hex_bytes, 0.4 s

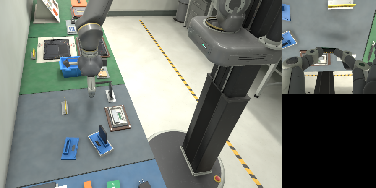R -156 635 773, -1 100 0, -22 0 98, 27, tips 0 -27 175, 30 114 165, 0 23 178, -30 114 165. Base. Camera 771, 7 64 77, 99 -10 0

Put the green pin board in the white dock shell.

39F5C69628087EC753EBC800800800800800800800800800800800800800800800
